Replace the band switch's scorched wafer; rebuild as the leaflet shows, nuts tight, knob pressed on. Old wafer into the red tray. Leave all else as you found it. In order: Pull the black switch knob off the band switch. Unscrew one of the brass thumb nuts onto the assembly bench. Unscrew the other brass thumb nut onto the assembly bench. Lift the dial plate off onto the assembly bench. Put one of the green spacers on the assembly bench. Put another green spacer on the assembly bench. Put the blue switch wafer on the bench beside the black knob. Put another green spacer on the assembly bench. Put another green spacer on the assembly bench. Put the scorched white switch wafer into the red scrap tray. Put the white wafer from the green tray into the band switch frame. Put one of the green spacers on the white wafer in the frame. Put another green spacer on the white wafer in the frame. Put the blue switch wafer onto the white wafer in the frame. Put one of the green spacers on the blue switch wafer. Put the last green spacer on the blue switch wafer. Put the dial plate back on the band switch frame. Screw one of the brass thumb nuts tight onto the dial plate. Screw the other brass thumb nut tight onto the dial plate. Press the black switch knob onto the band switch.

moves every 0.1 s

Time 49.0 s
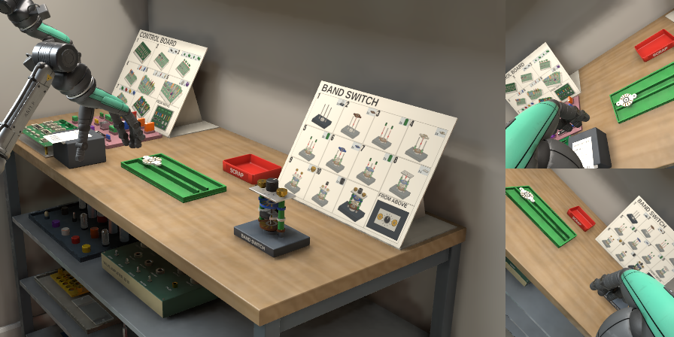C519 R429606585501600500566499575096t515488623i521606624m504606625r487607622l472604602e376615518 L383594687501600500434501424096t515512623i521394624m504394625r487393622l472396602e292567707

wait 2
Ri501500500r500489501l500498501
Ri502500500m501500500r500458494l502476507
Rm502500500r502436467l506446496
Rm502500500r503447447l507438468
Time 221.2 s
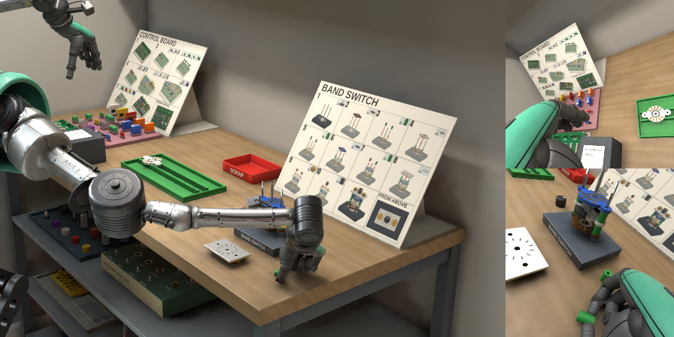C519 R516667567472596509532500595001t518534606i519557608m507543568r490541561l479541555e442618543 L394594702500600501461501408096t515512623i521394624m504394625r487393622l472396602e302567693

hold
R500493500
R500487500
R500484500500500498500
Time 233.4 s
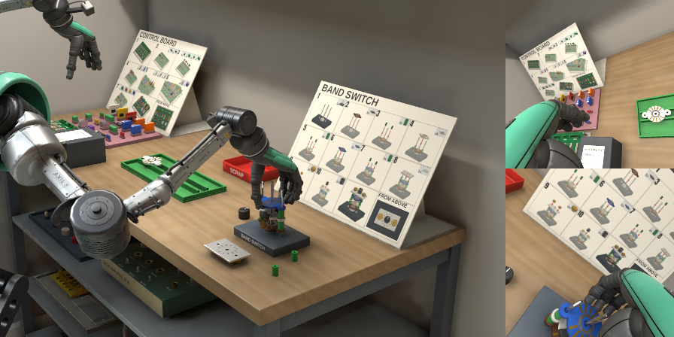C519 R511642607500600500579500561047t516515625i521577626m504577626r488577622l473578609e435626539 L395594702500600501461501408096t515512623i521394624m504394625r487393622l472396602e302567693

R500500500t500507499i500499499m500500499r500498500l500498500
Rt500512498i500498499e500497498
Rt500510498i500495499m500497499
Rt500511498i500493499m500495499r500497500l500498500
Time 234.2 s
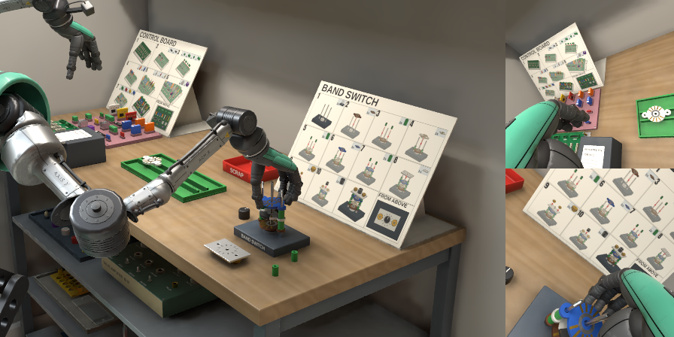C519 R511642607500600500579500561045t516517624i521577625m504577625r488572622l473574609e435626539 L395594702500600501461501408096t515512623i521394624m504394625r487393622l472396602e302567693

hold
R500495500
R500490500
R500486500
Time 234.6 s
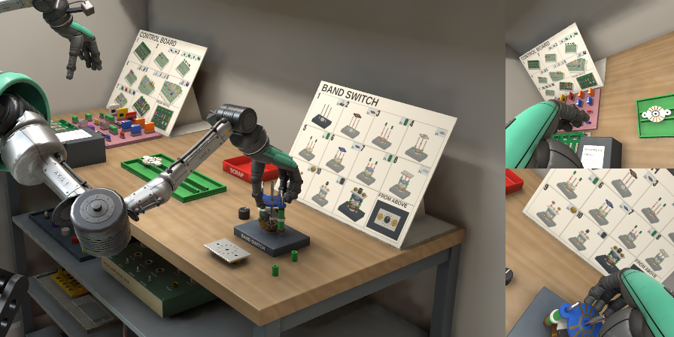C519 R511640607500600500579500561045t516517624i521577625m504577625r488572622l473574609e435625539 L395594702500600501461501408096t515512623i521394624m504394625r487393622l472396602e302567693

R500484500
R500480500
R500477500
R500475500
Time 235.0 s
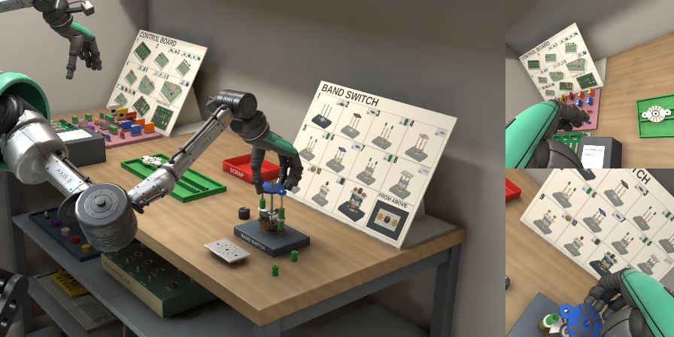C519 R511632607500600500579500561045t516517624i521577625m504577625r488572622l473574609e438623540 L395594702500600501461501408096t515512623i521394624m504394625r487393622l472396602e302567693

R499476502
R496482510
R491490520
R485497533
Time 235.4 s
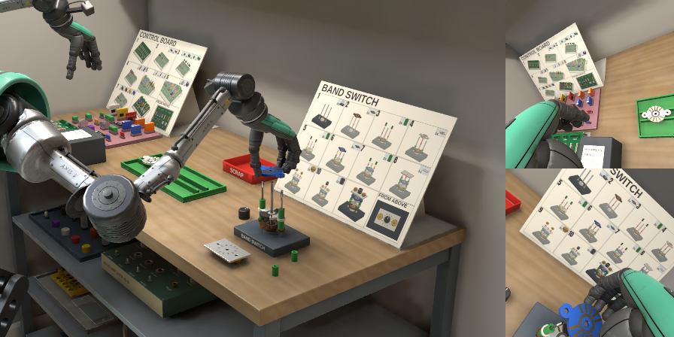C519 R510625611500600500579500561045t515517624i521577625m504577625r488572622l472574609e441620543 L395594702500600501461501408096t515512623i521394624m504394625r487393622l472396602e302567693

R480503544e510487506
R477508549
R477513548
R481525540
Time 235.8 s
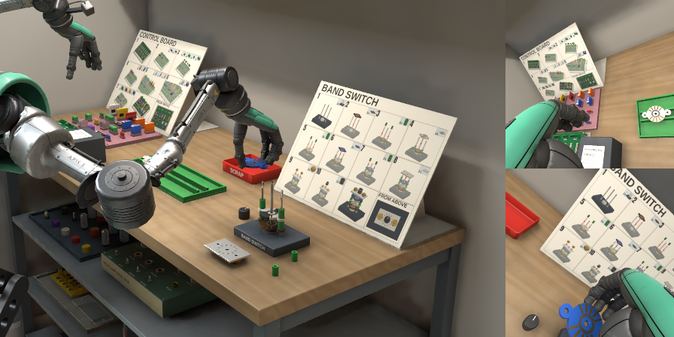C519 R502626627500600500579500561045t515517624i521577625m504577625r488572622l472574609e446614546 L395594702500600501461501408096t515512623i521394624m504394625r487393622l472396602e302567693

R486539528
R493548514e497502496
R497549504
R499544499
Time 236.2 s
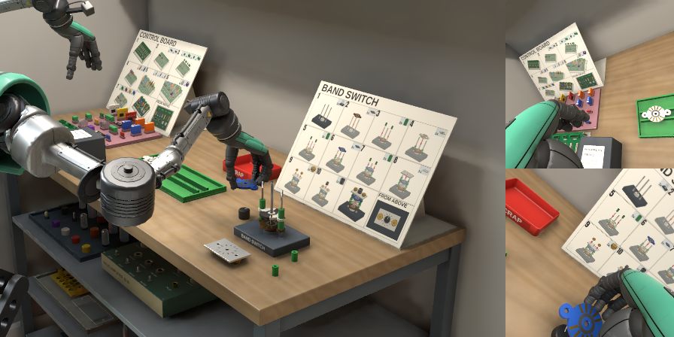C519 R497646638500600500579500561045t515517624i521577625m504577625r488572622l473574609e445614545 L395594702500600501461501408096t515512623i521394624m504394625r487393622l472396602e302567693

R500535499
R500525499
R500516499
R500507500
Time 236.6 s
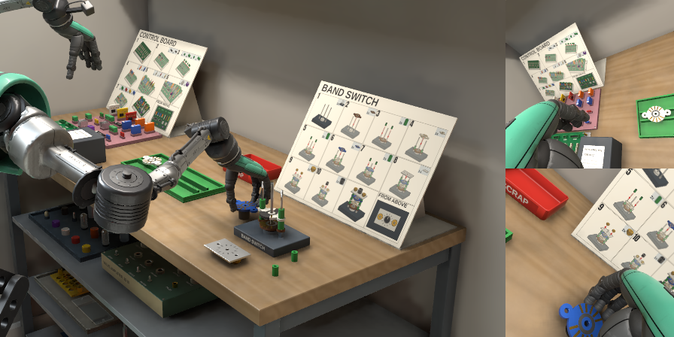C519 R497656638501600500579500561045t515517624i521577625m504577625r488572622l473574609e444616544 L395594702500600501461501408096t515512623i521394624m504394625r487393622l472396602e302567693

hold
R500500500
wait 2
R500501500
hold
R500502500
R500500500
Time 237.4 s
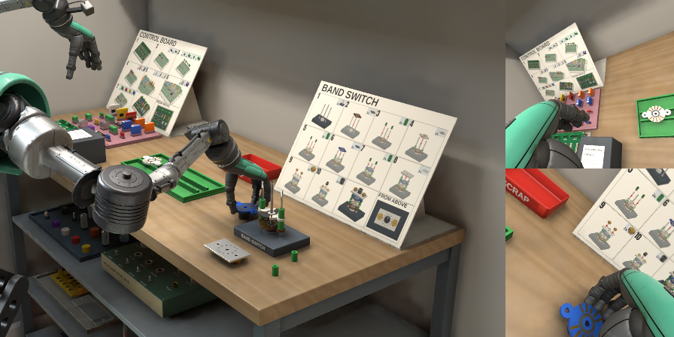C519 R497658638501600500579499561045t515517624i521577625m504577625r488572622l473574609e444616544 L394594702500600501461501408096t515512623i521394624m504394625r487393622l472396602e302567693

hold
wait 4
Rt500506499i500497500m500498500
Rt500499500i500499500m500499500
Ri500501500m500501500r500501500l500501500
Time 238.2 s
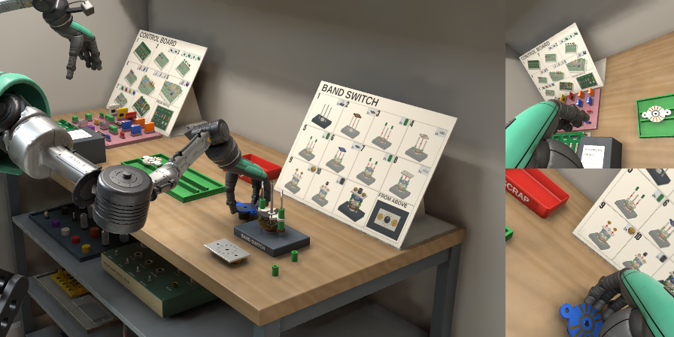C519 R497658638501600500579500561046t515516624i521578626m503578625r488572622l473574609e444616544 L394594702500600501461501408096t515512623i521394624m504394625r487393622l472396602e302567693

R500500500t500498500i500502500m500502500r500502500l500502500
Rt500498500i500503500m500503500r500503500l500503500
Rt500497500i500503500m500503500r500504500l500504500
Rt500497500i500502500m500502500r500504500l500504500
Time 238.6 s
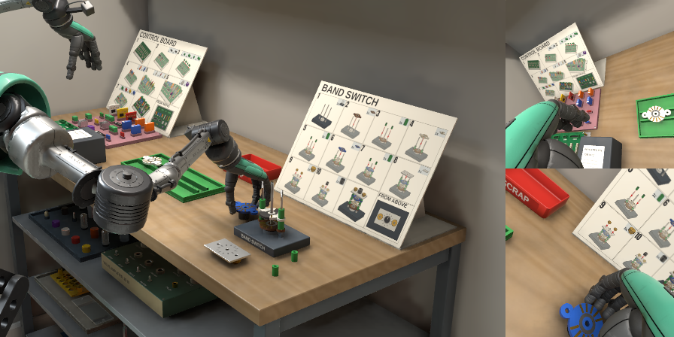C519 R497658638501600500579500561052t515514624i521580626m503580625r488575622l472577609e444616544 L395594702500600501461501408096t515512623i521394624m504394625r487393622l472396602e302567693

Rr500507500l500506500
R500494500t500495500i500504500m500504500r500509500l500509500
R500486500t500496500r500508500
R500477500t500508500i500494500m501494500r500491500l500492500
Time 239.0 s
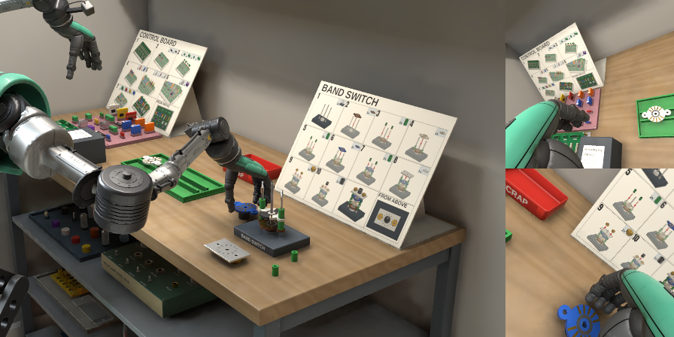C519 R498655638501600500579499561059t515509624i521584626m503584625r488584622l472587609e444616544 L395594702500600501461501408096t515512623i521394624m504394625r487393622l472396602e302567693

R500470500t500513500i500489500m501488500
R501462499500499501500i500488500m500488500r500488500l500489500
R501454498500498501500t500511500i500488500m500488500r500490500l500491500
R506454490500497500500t500500499i500498500m499500500r500495500l500495500
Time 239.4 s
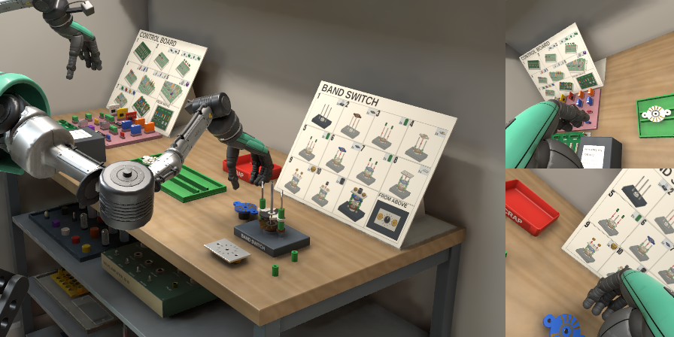C519 R498640637500600501579500562034t515522625i521571626m504571625r488571622l472574610e446615546 L395594702500600501461501408096t515512623i521394624m504394625r487393622l472396602e302567693

R512461476499495500500t500505499i500497499m500499500r500495500l500494500
R518472463499495500500t500502500i500496500m500496500r500497500l500498500e494505493
R522482455500495500500m500495500l500497500
R524488452500495500500t500503500i500496500m500495500
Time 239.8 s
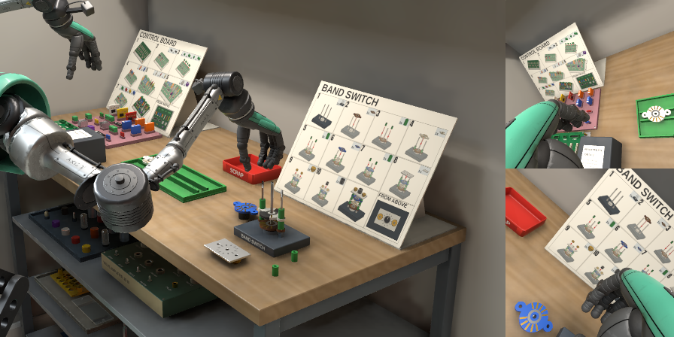C519 R503628626500600500575500566027t515526624i521567625m504568625r488566622l472569610e444617544 L394594702500600501461501408096t515512623i521394624m504394625r487393622l472396602e302567693

R524490452500495500500t500502500m500499500
R523491455500495500500t500506499i500496499m500498500
R520492460499496500500t500499500i500499500m500499500
R515497470499497500500t500504499i500498499m500498499
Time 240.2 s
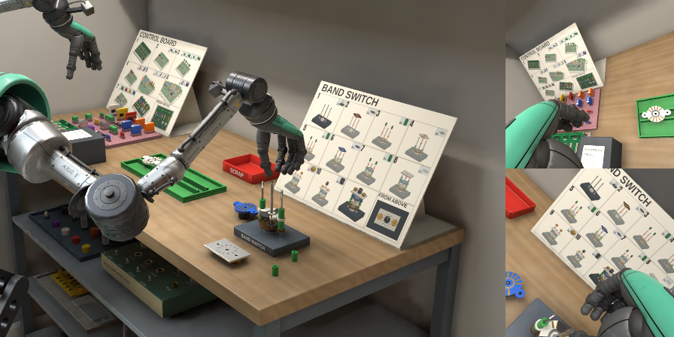C519 R513624607499600501570500572020t515529624i521563625m504565625r488565622l472567610e442620543 L395594702500600501461501408096t515512623i521394624m504394625r487393622l472396602e302567693

R508505482t500499501i500502501m501500500
R504508492500499500500i500502500
Rm500501501
hold
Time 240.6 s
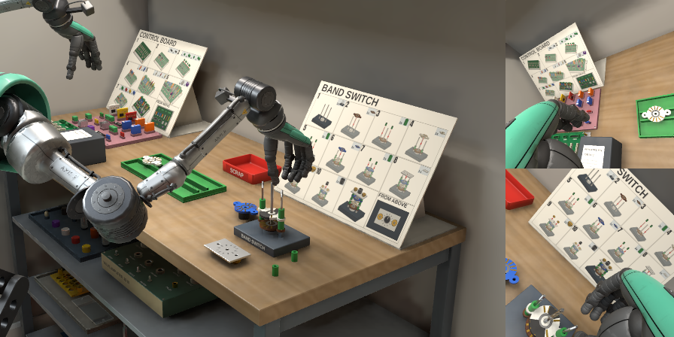C519 R516626600499600500568500574020t515529625i521564625m505564625r488565622l472567610e441621542 L395594702500600501461501408096t515512623i521394624m504394625r487393622l472396602e302567693

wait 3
R499499500
hold
R500499500
hold
hold
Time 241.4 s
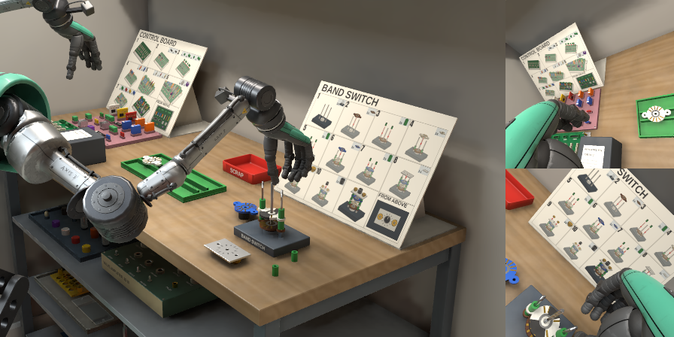C519 R516626600499600500568500573021t515529625i521565625m504565626r488565622l472567610e441621542 L395594702500600501461501408096t515512623i521394624m504394625r487393622l472396602e302567693

R500507500
R500516500e494504495
R500525500e491506493
R499529500
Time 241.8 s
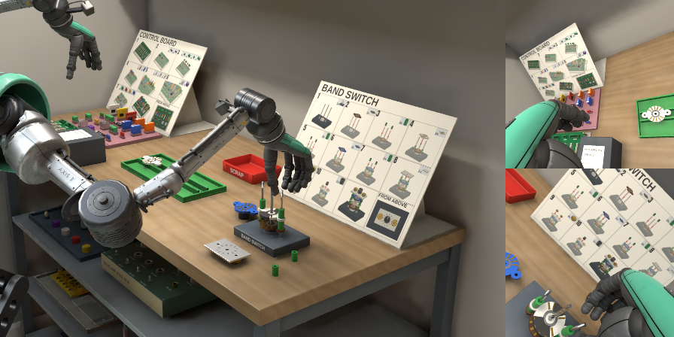C519 R516633600499600500568501574021t515529625i521565625m504565626r488565622l472567610e439622541 L395594702500600501461501408096t515512623i521394624m504394625r487393622l472396602e302567693

R499529500
R499527500t500504500i500499501m500496500r500496500l500496500
R500521500t500506500i500496501m500494500r500494500l500494500
R500514500t500506499i500496500m500494499r500494500l501494500
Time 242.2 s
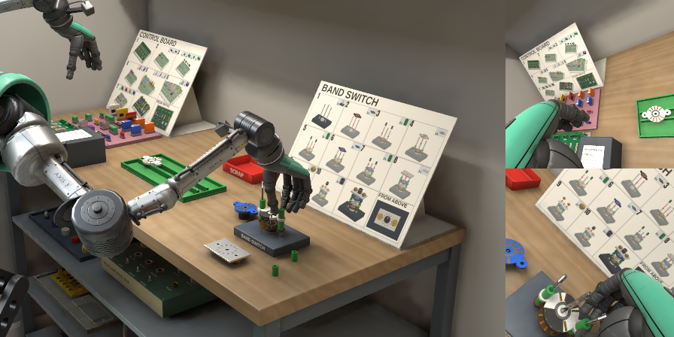C519 R516644600499600500568501573014t515533625i521563626m504561626r488561622l472563610e436626540 L395594702500600501461501408096t515512623i521394624m504394625r487393622l472396602e302567693

R500506500t500506499i500493499m500494499r500494499l501494500
Rt500505500i500493500m500494500r500494499l500494500
Rt500501500i500495500m500495500r500494500l500494500
Rt500498500i500495500m500501500r500495500l500494500
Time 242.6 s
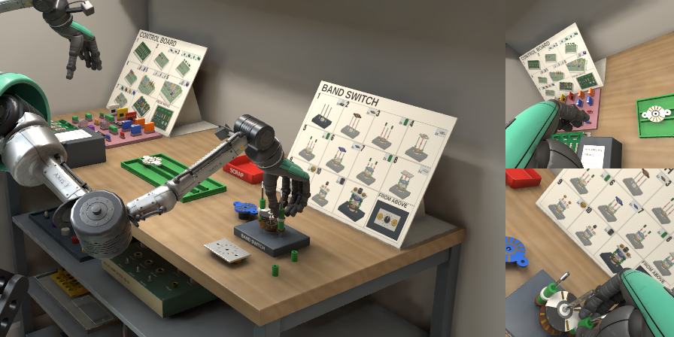C519 R516644600499600500568500573007t515535625i521557626m504556626r488554622l472556610e435627540 L394594702500600501461501408096t515512623i521394624m504394625r487393622l472396602e302567693

Rt500505498i500498499m500499499
Rt500510497i500497499m500499499
Rt501513496i500497498m500497498
Rt501508498i500497499m500497499
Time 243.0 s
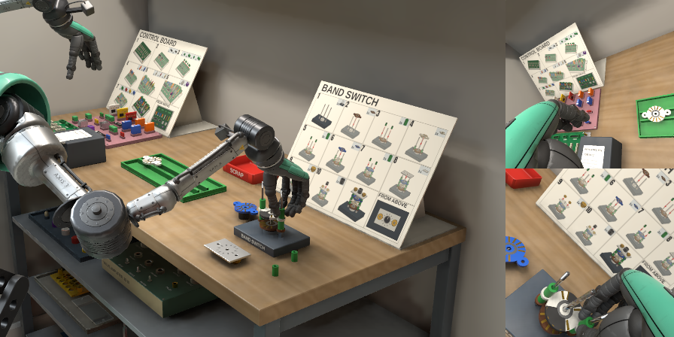C519 R516645600499600500568501573004t516537624i521556625m504556625r488552621l472553610e435627540 L394594702500600501461501408096t515512623i521394624m504394625r487393622l472396602e302567693

R500499500t500508498r500499500
R500492500t500507498i499496499
R500484500
R500478500m501497499
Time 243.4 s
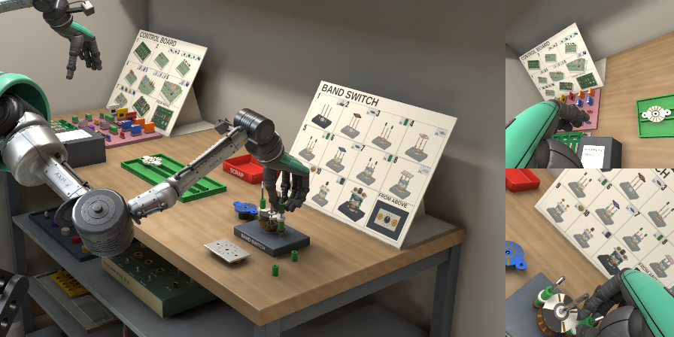C519 R516642600499600500568500573004t516537624i521556626m503556626r488551621l472553610e436626540 L395594702500600501461501408096t515512623i521394624m504394625r487393622l472396602e302567693

R500476500
R500475500
R501475500
R501476500
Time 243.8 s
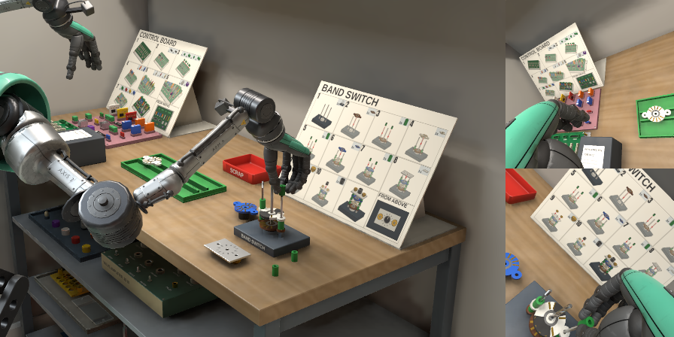C519 R516630600499600500568500574004t516537624i521556626m504557626r488551621l472553610e439623541 L394594702500600501461501408096t515512623i521394624m504394625r487393622l472396602e302567693

R502477499
R509485494499502500500
R519495488500505499500
R530508482500508499500e504492501
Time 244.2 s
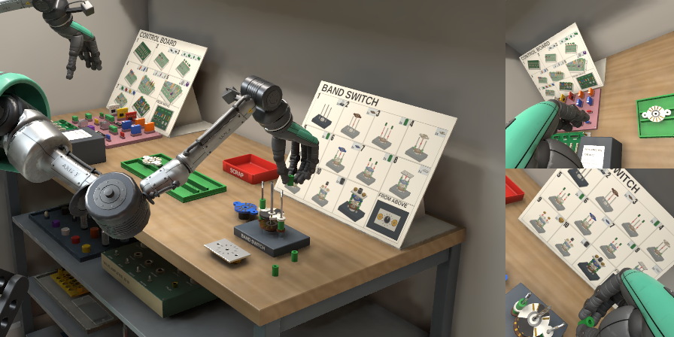C519 R521625597500600500571500570004t516537624i521556626m504557626r488551621l472553610e442619543 L394594702500600501461501408096t515512623i521394624m504394625r487393622l472396602e302567693

R536520478500509500500
R531535480500508500500
R522546486500507500500t499508497i500495498m500495498
R511551492500505499500t499510497
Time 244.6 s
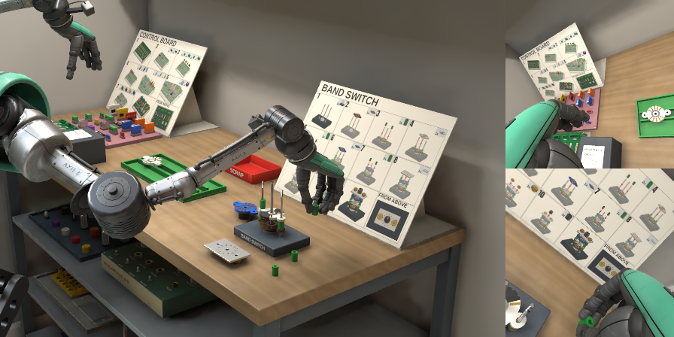C519 R533641590499600500578501562004t516537624i521556626m504556626r488551621l472553610e442619544 L395594702500600501461501408096t515512623i521394624m504394625r487393622l472396602e302567693

R503549498500503499500i500494498
R499544500e491512495
R499536500
R500526499
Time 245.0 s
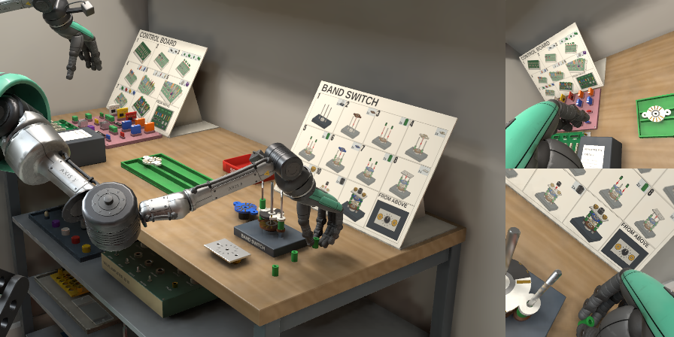C519 R533658590499600500579500561004t516538624i521556626m504556626r488551621l472553610e439624542 L394594702500600501461501408096t515512623i521394624m504394625r487393622l472396602e302567693

R500516500500501500500
R499507500
R499502500
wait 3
R500500500
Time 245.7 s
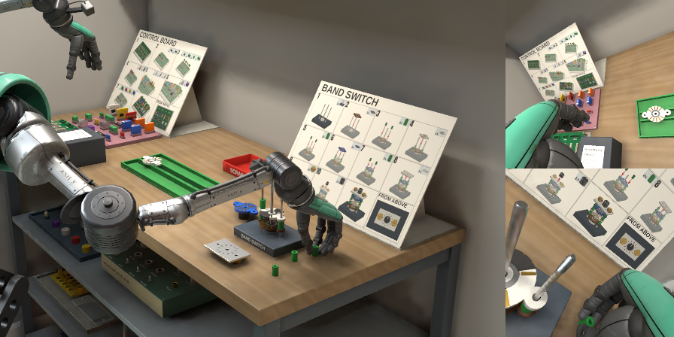C519 R533661590499600500580501560004t516538624i521556626m504556626r488551621l472553610e438625542 L395594702500600501461501408096t515512623i521394624m504394625r487393622l472396602e302567693

R500501500
hold
R500502500
hold
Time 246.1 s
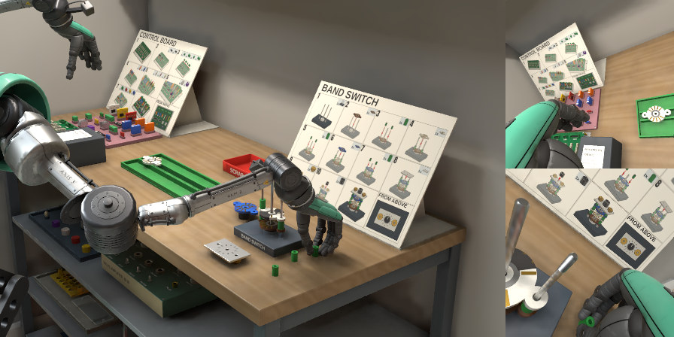C519 R533661590500600500580500560003t516538624i521556626m504556626r488551621l472553610e438625542 L394594702500600501461501408096t515512623i521394624m504394625r487393622l472396602e302567693

R500499500
hold
hold
Rm501494497
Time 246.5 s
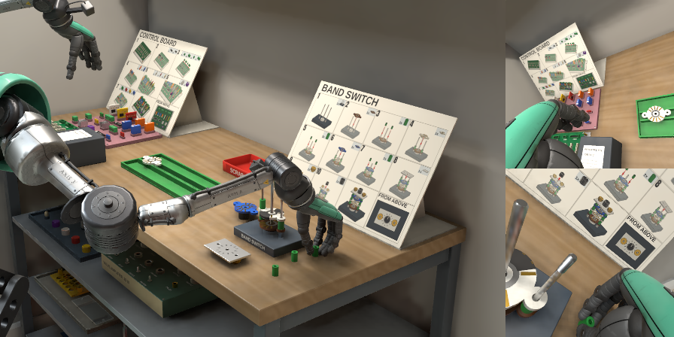C519 R533661590499600500580501560003t516538624i521556626m504556626r488551621l472553610e438625542 L395594702500600501461501408096t515512623i521394624m504394625r487393622l472396602e302567693

hold
hold
Rt499508498i499496499m500496498
Rt500503499i500498499m500498499
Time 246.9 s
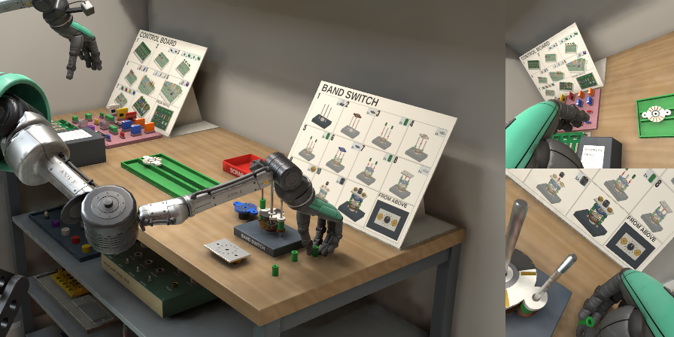C519 R533661590499600500580501560004t516537624i521556626m504556626r488551621l472553610e438625542 L395594702500600501461501408096t515512623i521394624m504394625r487393622l472396602e302567693

Rt500499500i500501500m500501500
Ri500501500m500501500r500502500l500502500
Rt500499500i500502500m500502500r500503500l500503500
Rt500498500i500503500m500503500r500504500l500504500
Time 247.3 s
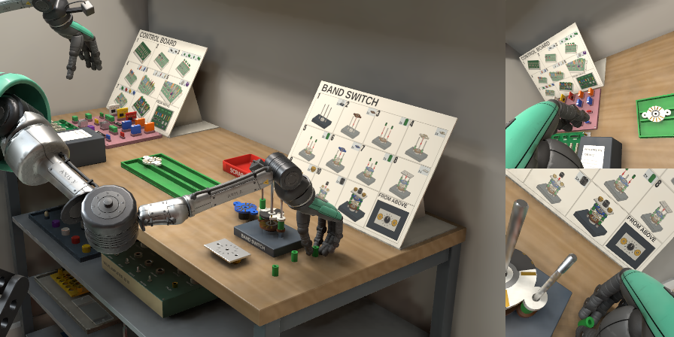C519 R533661590499600500580501560008t516535625i521558626m504558626r488553621l472555610e438625542 L395594702500600501461501408096t515512623i521394624m504394625r487393622l472396602e302567693

Rt500496500i500505500m500505500r500504500l500505500
Rr500503500
Rt500498500r500507500l500507500
Rr500507500l500507500
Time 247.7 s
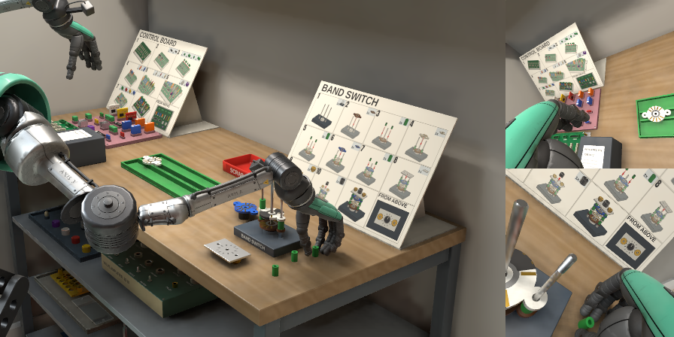C519 R533661590499600500580501560016t515532624i521562626m504563626r488558621l472561610e438625542 L395594702500600501461501408096t515512623i521394624m504394625r487393622l472396602e302567693

R500499500t500499500i500501500r500506500
R499490500t500497500i500502500m500502500r500505500l500505500
R499479500
R500468500500499500500
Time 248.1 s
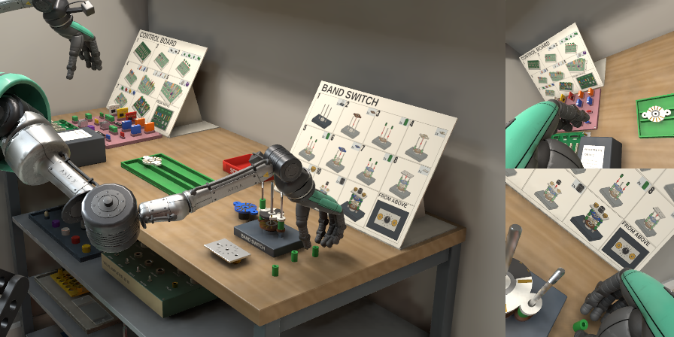C519 R533657590500600500580500560019t515530625i521564626m504564626r488564621l472567610e439625542 L395594702500600501461501408096t515512623i521394624m504394625r487393622l472396602e302567693

R500460500
R499451501500498500500
R496444503500497500500
R486448512500496500500
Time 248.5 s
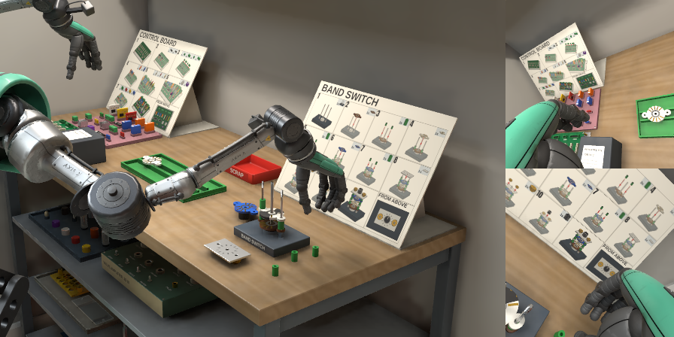C519 R532635591500600500578500563020t515529625i521564626m504565626r488565621l472567610e442619544 L395594702500600501461501408096t515512623i521394624m504394625r487393622l472396602e302567693

R473457523500494500500e503491499
R462473532499493500500
R456486537500493500500
R457494537500493501500
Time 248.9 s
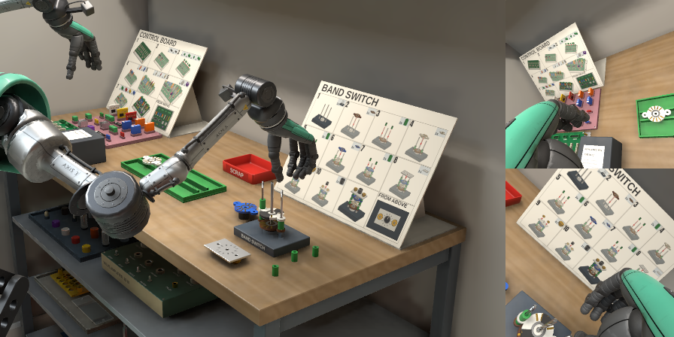C519 R516625604501600500572499570020t515529625i521564626m504565626r488565621l472567610e442619543 L394594702500600501461501408096t515512623i521394624m504394625r487393622l472396602e302567693

R461496533500494501500
R472503523500496501500
R484509513501497501500
R494508506
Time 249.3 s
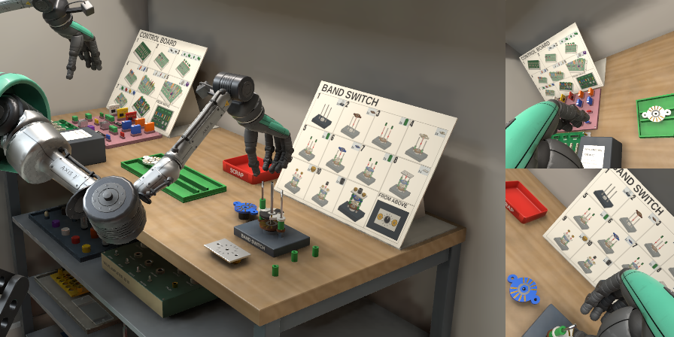C519 R507626612500600500568500573020t515529625i521564626m504565626r488565621l472567610e441621542 L394594702500600501461501408096t515512623i521394624m504394625r487393622l472396602e302567693

hold
hold
hold
R500507500
R501515501e495502495
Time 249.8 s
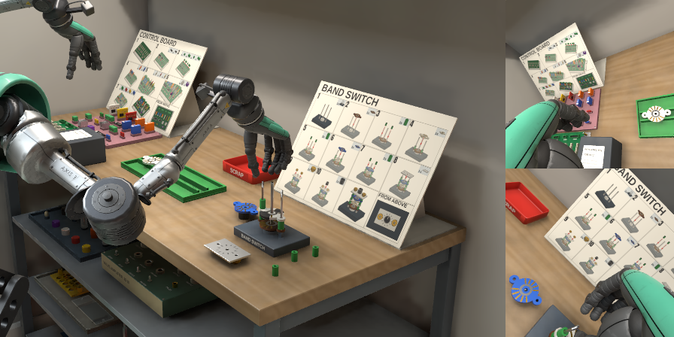C519 R506627613500600500567500574020t515529625i521564626m504565626r488565621l472567610e440622542 L394594702500600501461501408096t515512623i521394624m504394625r487393622l472396602e302567693

R501524500
R500528500
R500528500
R500526500t500504500i500496500m500496500r500498500l500496500
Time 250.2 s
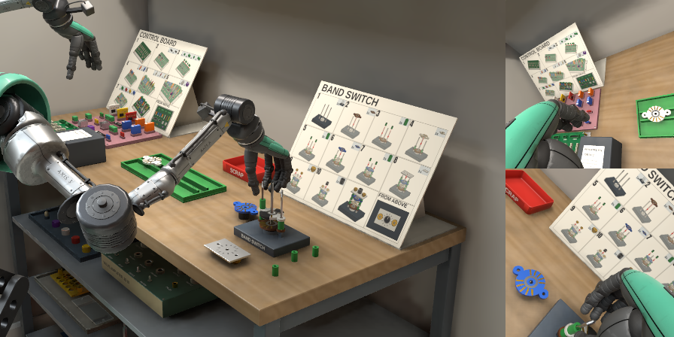C519 R507638613500600500567500574020t515529625i521564626m504565626r488565621l472567610e437625540 L395594702500600501461501408096t515512623i521394624m504394625r487393622l472396602e302567693

R500520499t500506500i500494500m500494500r500496500l500494500
R500513499i500493500m500494500r500496500l500494500
R500506500t500505500i500493500m500493500r500496500l500494500
Rt500505500i500493500m500494500r500496500l500494500
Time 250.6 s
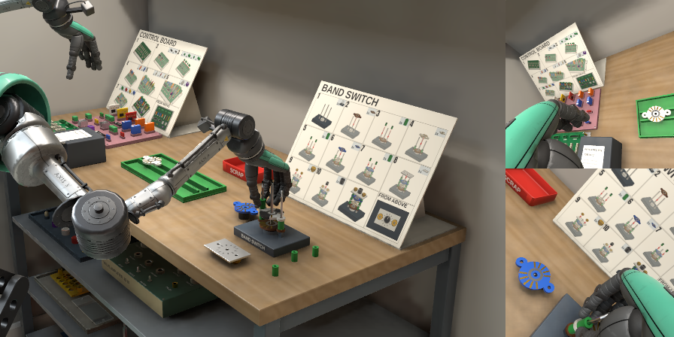C519 R507645613500600500567500574009t515534625i521558626m504558626r488561621l472561610e435627539 L395594702500600501461501408096t515512623i521394624m504394625r487393622l472396602e302567693

Rt500500499i500498499m500493499r500496500l500494500
Rt500503499i499496499m500498499r500493500l500492499
Rt500508497i499495498r500491500
Rt500511497
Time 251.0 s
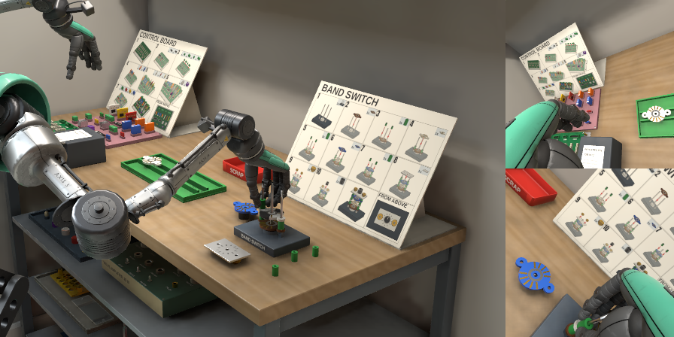C519 R507645613500600500567500574005t516534625i521555626m504555626r487554622l472552609e435627539 L395594702500600501461501408096t515512623i521394624m504394625r487393622l472396602e302567693

Ri500495498m500499499
Ri500494498m500498499r500498500
R500498500
R500492500
